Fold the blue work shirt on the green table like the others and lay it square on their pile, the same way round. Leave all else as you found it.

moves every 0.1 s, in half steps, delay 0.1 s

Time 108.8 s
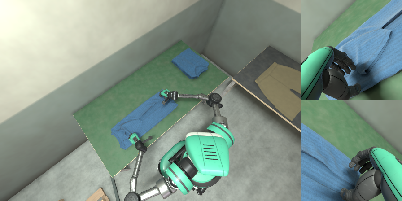C566 R516812397500600500436500577050t515514625i521580625m504579625r488580622l473582609e617774373 L451824308491599510563513424033t515477624i521429625m504429625r487428622l472427610e459764200

L477488481497500495500t500505500i500496500m500496500r500496500l500495499
L481490484i500497500
L489494492498500500500l500498500
hold
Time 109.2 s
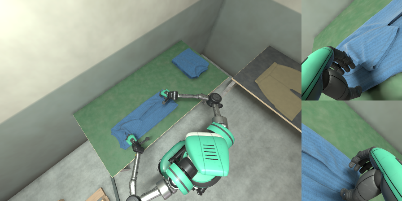C566 R516812397500600500436500577050t515514625i521580625m504579625r488580622l473582609e617774373 L447822305493599508563511423041t515482624i521425625m504425625r487425622l472422609e461764197

hold
hold
B500496503
B499487510
B498476518
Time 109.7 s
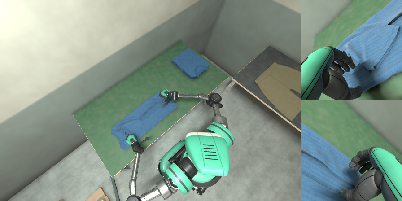C566 R516812397500600500435500576050t515514625i521580625m504579625r488580622l473582609e618774375 L447822304493599508564511424042t515482624i521425625m504425625r487424622l472422609e464764197

B498466526
B499458532
B499451538
B498446542
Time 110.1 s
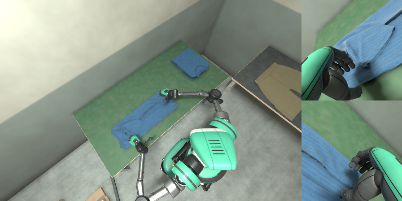C566 R517812401500600500429500571050t515514625i521580625m504579625r488580622l473582609e620774389 L456822303492599508570511430042t515482624i521425625m504425625r487424622l472422609e483764198

B498443544
B498442545
B498443544
B499447541
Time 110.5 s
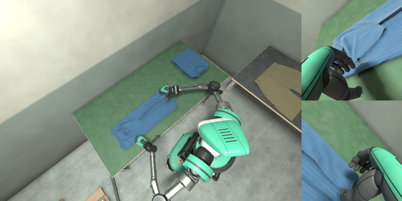C566 R517812408500600500420500561050t515514625i521580625m504579625r488580622l473582609e621774409 L470822302491599506579511440042t515482624i521425625m504425625r487424622l472422609e511764201

B499453536
B498461531
B498469524
B499479516
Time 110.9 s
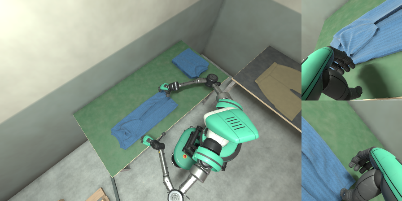C566 R516812413500600500415500552050t515514625i521580625m504579625r488580622l473582609e619774423 L480822303491599505585511448042t515482624i521425625m504425625r487424622l472422609e530764206

B500490507
hold
hold
hold
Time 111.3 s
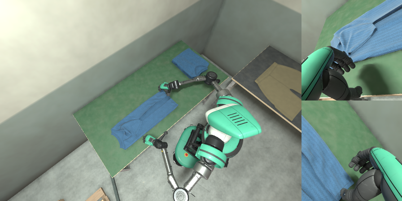C566 R516812414500600500414500550050t515514625i521580625m504579625r488580622l473582609e619774426 L482822303491599505586511450042t515482624i521425625m504425625r487424622l472422609e532764207

hold
hold
hold
hold
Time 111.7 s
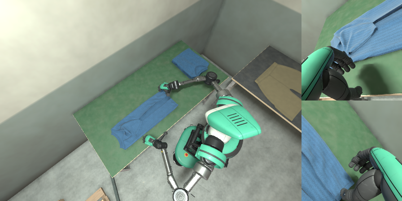C566 R516812414500600500414500550050t515514625i521580625m504579625r488580622l473582609e619774426 L482822304491599505586511450042t515482624i521425625m504425625r487424622l472422609e532764207

R500500500 L507500507
R501500504500502500500r500499500l500499500 L515498519500502500500
R502500509 L522498533502504498500
R502500511500504500500t500501500 L526500542
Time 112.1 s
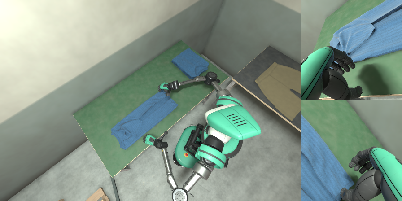C566 R516812414500600500414500551050t515514625i521580625m504579625r488580622l473582609e619774426 L484822306491599506585511449042t515482624i521425625m504425625r487424622l472422609e530764209

R500500512500504500500i500499500m500499500 L535500552502504498500
R499502514498504500500r500499500l500499500 L543500561502506498500
R502504513498506500500i500499500 L545500564502506498500
R503506515498506500500 L545498564502506498500
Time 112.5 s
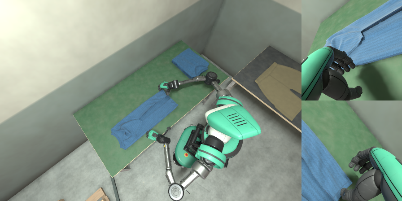C566 R516813417500600499416501554049t515515625i521579625m504578625r488579622l473581609e620774426 L493822320493599508583510446042t515482624i521425625m504425625r487424622l472422609e523766217

R501506515498506500500i500499500 L545498564502506498500e466500550
R500506512498506500500r500499500 L547500562504506499500
R500506512500506500500t500501500i500499500m500499500 L545500562502506498500
R502506513500508500500l500499500 L545498562502508498500
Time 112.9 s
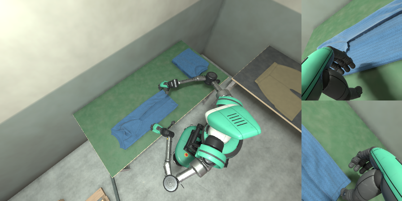C566 R516814420501600498418502558048t515515625i521578625m504578625r488578622l473581609e620774425 L502822332494599510581511443042t515482624i521425625m504425625r487424622l472422609e516767229

R502508513498508500500 L547498562502508498500
R500510512498506500500t500501500i500499500 L547500560502506498500e479506567
R500510512498506500500 L547500562502506498500e481504568
R500510512498508500500r500499500l500499500 L547498562502508500500e485506568
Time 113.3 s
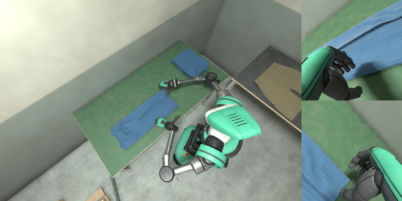C566 R516816423501600497421503562046t515516625i521577626m504577625r488578622l473580609e620775425 L512822345496599511578510439042t515482624i521425625m504425625r487424622l472422609e511768243

R500510512498508500500m500499500 L547500560500508500500e489508569
R500512510498506498500t500501500i500499500 L548500558500508500500e493508570
R498512510498506498500 L548500558502508500500e497506569
R498514510496508499500 L548500558502508500500e499506569
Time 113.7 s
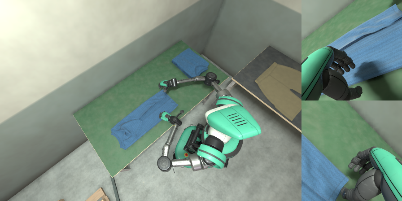C566 R516819425502600495425505566045t515517625i521576626m504577625r488577622l472579609e619776425 L523822358497599512574510434042t515482624i521425625m504425625r487424622l472422609e510770259

R498514510496508501500 L548502558500508500500e503508570
R500518510498508500500m500499500r500499500l500499500 L548506558500508500500e509510571
R500518510498508500500 L550510559502508500500e511510567
R500522508496508499500 L550516557502508500500e516514566
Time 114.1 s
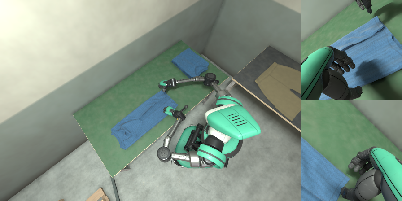C566 R516822427502600492429506570044t515517625i521576626m504576625r488577622l472578609e618777424 L533823371497599512570510430042t515482624i521425625m504425625r487424622l472422609e511772274

R498526510496510499500 L548520556500508500500e518516565
R498526510496510499500t500501500i500499500 L546520556500508500500e521514561
R498524508496508499500 L544520547500508500500e521514551
R499518506498506500500 L537514540502508500500e519510540
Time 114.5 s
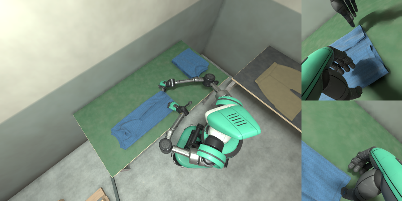C566 R516828429502599489434510575043t515518625i521576626m504576625r488576622l472578609e617779424 L543828383498599512566510426042t515482624i521425625m504425625r487424622l472422609e516775287

R500514502498504500500 L527510530
R500510502498504500500 L519508520502504498500
R498504502 L510504510
R500502500 L504500503500500500500
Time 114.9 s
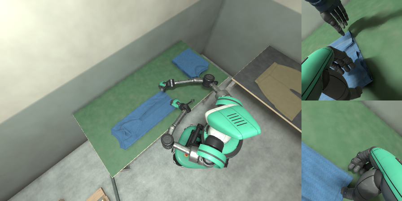C566 R515831430502599487437511577043t515518625i521575626m504576625r488576622l472578609e616780423 L549830389499599513563510423042t515482624i521425625m504425625r487424622l472422609e518776292

hold
hold
hold
hold
R496510499504500501500 L496510499498500502500
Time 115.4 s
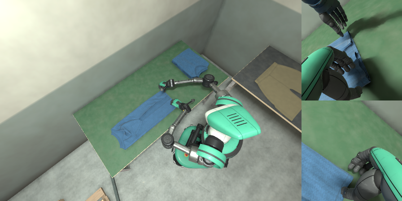C566 R515831430502599487437511577043t515518625i521575626m504576625r488576622l472578609e616780423 L549830389499599513563511423042t515482624i521425625m504425625r487424622l472422609e518776292

R492522498508500502500 L494522499496500501500
R493528497508500502500 L494528499496500501500
R493526497508500502500 L494524499496500501500
R494518499 L498516500498500502500
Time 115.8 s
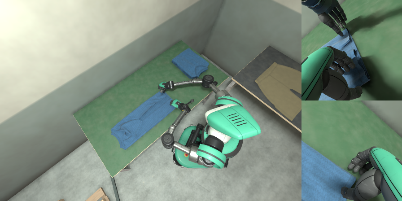C566 R514836430501600492437507577043t515518625i521575626m504576625r488576622l472578609e615782422 L548835389498600510563509423042t515482624i521425625m504425625r487424622l472422609e519778293

R498512500 L500512500
R502508500 L500510498
R502508500 L500508498
R500508500 L500508500
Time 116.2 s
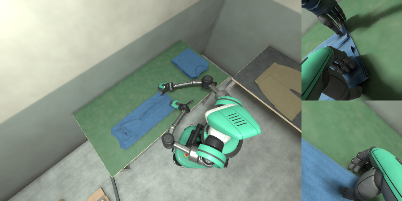C566 R514839430501600494437505577043t515518625i521575626m504576625r488576622l472578609e615783422 L547837389497600509563509423042t515482624i521425625m504425625r487424622l472422609e519779293

R500508498 L500508500
hold
Rt500502500i500498500m500498500r500498500l500498500 Lt501499500r500502500l500502500
R500504500502500500500t500505499i500497499r500493500l500493500 Lt501495500i500503500m500502500r500506500l500507500
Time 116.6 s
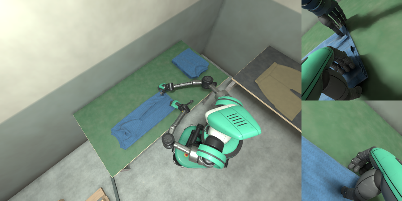C566 R514839430501600494437505577042t515519625i521575626m504576625r488576622l472578609e615783422 L548838389498600509563509423042t514482624i521425625m504425625r487425622l472422609e519780293

R502504498t501511498i500494499m500497499 L498508502t501489498i500506499m500503499
R503504496t501518496i500491499m500495499r500495500 Lt502481496i500510498m500505499
R503504496502500502500t502524493i500488497m500493498l500498500 Lt502475493i500512497m500507498r500502500l500502500
R505502497t502520494i500489498m500493499r500497500l500497500 L498504502498500500500t502482495i500510498m500507499r500503500l500502500
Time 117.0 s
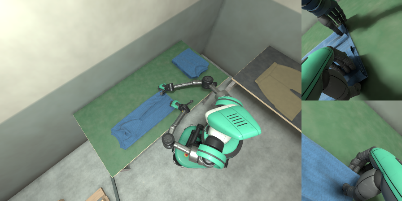C566 R514840429500600494437505577022t516532622i521567624m504571624r488569622l472571609e615784422 L547838389497600509563509423022t516467622i521433624m504428624r487430622l472429609e520780293

R505500497t501513496i500492498m500494499r500496500l500496500 Lt501489497i500508499m500507499r500504500l500504500
R505500497502500500500t500505499m500495500r500495500l500495500 Lt500495499i500506499m500506500r500504500l500505500
R503500494t500502500i500495499r500495500l500495500 Lt500495499i499506499m500506500r500504500l500505500
R503500494502500500500t500501501r500496500l500496500 L500504500t500496499r500504500l500504500
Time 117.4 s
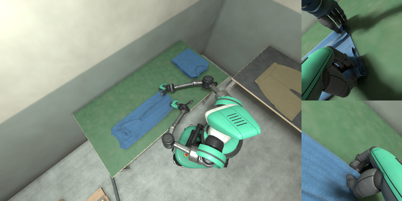C566 R515840428499600496437503577003t517545619i521561623m504563624r488564622l472566609e616784422 L547838390497600509563508423003t517456619i521440623m504435623r487435622l472433609e520780293

R503500494t499498502i500497500r500497500l500497500 L500504500498500498500t500499500i500504499r500504500l500504500
Rt499495503i500499501m500500501r500497500l500497500 L500504500t500502502i500502500m500502500r500504500
Rt499494503 Lt499505503i500501501m500501501
Rt499494502r500498500l501498500 Lt499506503i500500501l501502500
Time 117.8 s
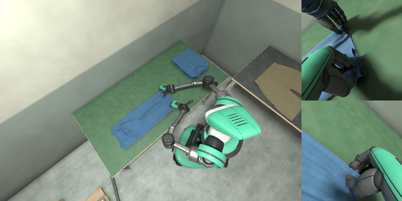C566 R515840427499600496436502577005t516542621i521560624m504563624r488560622l472562609e617784422 L547838390498600508563508423003t516457620i521440624m504438624r487440622l472438609e520780293

Rm500499500r500497500l501498500 Lt499505502r500502500
Rt500495501i500501500l500498500 Lr500503500l500503500
Rt500495502 Lt500503501i500499501
Lt500503501i500498501
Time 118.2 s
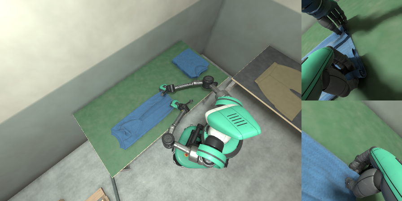C566 R515840427499600496437502577008t516538622i521560625m504562625r488557622l472559609e617784422 L547838390498600508563508423008t515463623i521441624m504438624r487442622l472441610e520780293

Rt500495502i500501501
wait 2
Rl500499500 Lm500501501
Rt499500500i500498499m500499500 Lt500498499i501500500
Rt500508498i500493498m500497500 Lt501490497i500504499m500504500
Rt502516494i499489497m500495499 Lt502481493i500509497m501506498
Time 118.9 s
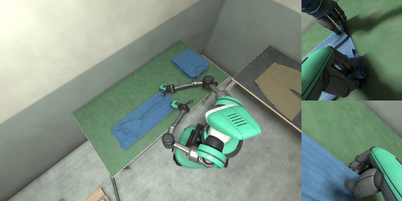C566 R515840427499600496436502577006t515538623i521558625m504561625r488557622l472558609e617784422 L547838390498600508563508423007t515462623i521442624m504439625r487443622l472441609e520780293

Rt502520492i499489496m500494498r500499500 L500504498t502480492i499510496m501506498r500501500l500501500
Ri499490496m500495498r500498500l500499500 L500504498m500506498r500501500e500494502
Rm500495499l500498500 Lt502484493i499510497r500501500l500501500
Rt502517493i500488496r500498500 Lm500504499r500501500l500501500
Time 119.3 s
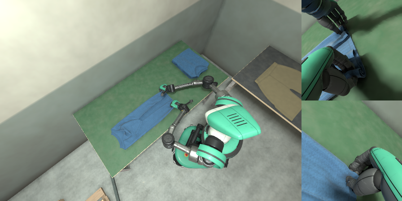C566 R515840427499600496436502577000t515543622i520557624m504557624r488555622l472557609e617784422 L547838390498600508563508423000t515458622i520443624m504443623r487445622l472442609e519779294

Lt503483493i500511496r500501500l500501500
Rt502518492m500495498r500498500l501498500 Li500511496m501505499r500502500l500502500
R500500500i499487495
Lt502482492i500512496
Rt503518492i498487495m501495498l500499500 L500504500m500505498r500501500
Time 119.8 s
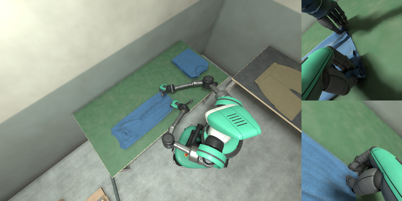C566 R515840427499600496436502577000t515543622i522557625m503556624r488553622l473555609e617784422 L547838390498600508563508423000t515458622i521443625m505444624r487446622l472445609e519779293

R500498502r500499500 L500500500t502481492l500501500
R500490502 L500494498r500501500
R498480500500500498500i499486495e495486503 L500484498500500500500m500506498
R496468499501500496500 L498470498502500500500i498513495r500501500l501501500
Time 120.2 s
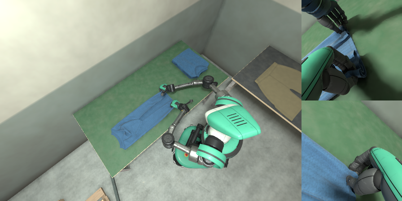C566 R515838428500600496437503577000t515544622i521557625m504556624r488552622l473554609e616783423 L547836389498600508563507423000t516457622i522443625m504444624r487447622l472445609e519778293

R494458497503500494500m500494498 L496460497504500501500
R493450497503498493500 L495450495506500499500
R491444494502498490500t503519492l500499500 L493444493506500499500t503481492e487474483
R489442494502500490500r500499500 L491442492507500497500i500514495e487472481
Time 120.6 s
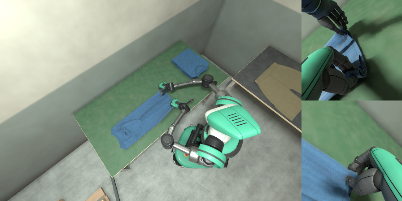C566 R514828427505600498436505577000t515543622i522557625m504556625r488552622l472554609e612779422 L546826388498599512563510423000t515457622i520443625m504444625r487448622l473446609e517774290

R487442491502500490500 L489442492507500497500r500501500
R485444491502500492500t503520491i498485494m501494497 L486444489507500497500t503480491m500506497l500501500
R484444489503500493500 L486446487507502495500m500507497
R482444486503500493500 L483446484509502496500
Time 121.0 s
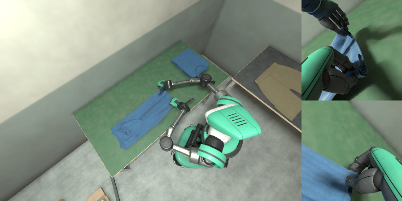C566 R511815425511599500437507577000t514544623i520557625m504556625r488551622l472553609e606774420 L543814386501598518563513424000t515457623i522443626m504444625r487448622l473447610e514770285

R479446484502498490500 L479446482509502494500r500501499
R477446483502498492500 L477446481509502494500i498515494e486480458
R477448483503500494500 L479448482509502494500e488480459
R481456484503500494500 L481456482509502494500i499515494
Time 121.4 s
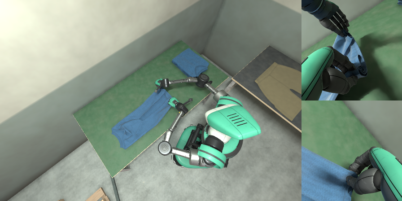C566 R506804422517599502437510577000t514544623i520557625m505556625r488551622l472553609e597768416 L539802383506597525563516424000t515457623i520443626m503445625r487449621l473447609e511766276

R484464487503500494500 L483464484507502493500
R488474489 L486474487505500495500
R491482492502500498500 L491482492505500497500
R497490495 L496492497
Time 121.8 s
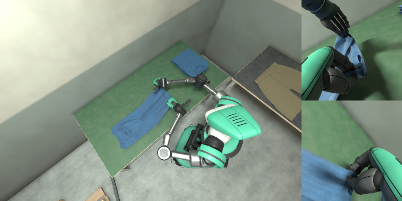C566 R503798420520598503437510577000t514544623i520557625m505556625r488551622l472553609e593765413 L536796380509595529563517424000t515457623i521443626m503445625r487449621l473447609e510766270

hold
hold
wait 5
B501503500
B504510500
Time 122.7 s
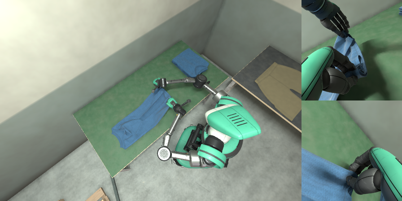C566 R503797419520598504437510577000t514544623i520557625m505556625r488551622l472553609e592765413 L536796380509595530563517424000t515457623i521443626m503445625r487449621l473447609e510766269

B507519500
B510528500
B513536500
B516542500
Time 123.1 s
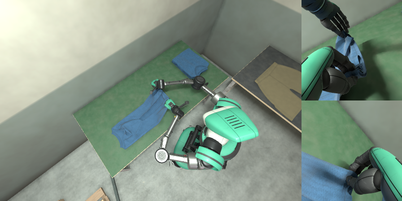C566 R496797413520598503437510577000t514544623i520557625m505556625r488551622l472553609e583765405 L528796374509595529563517424000t515457623i521443626m503445625r487449621l473447609e500766262

B518548500
B519553500
B521558500
B523562500
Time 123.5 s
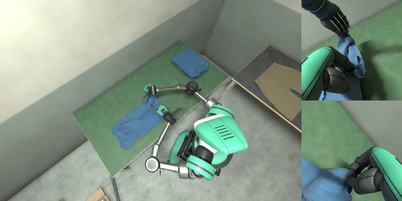C566 R478798399520598503437510577000t514544623i520557625m505556625r488551622l472553609e564765389 L510796359509595529563517424000t515457623i521443626m503445625r487449621l473447609e482766246

B524565500
B524566500
R500500500 B524566500
B524565500
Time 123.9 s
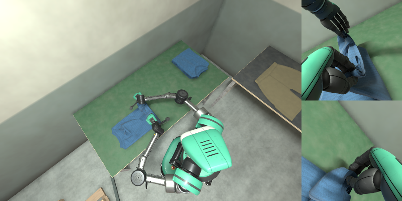C566 R454798379520598504437510577000t514544623i520557625m505556625r488551622l472553609e541765370 L487796340509595530563517424000t515457623i521443626m503445625r487449621l473447609e458766227

B523563500
B522560500
B520555500
B518550500
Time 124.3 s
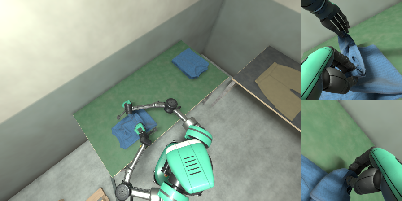C566 R432798361520598504437510577000t514544623i520557625m505556625r488551622l472553609e519765352 L465796321510595530563517424000t515457623i521443626m503445625r487449621l473447609e437766209

B516545500
B514538499
B511530500
B508522500
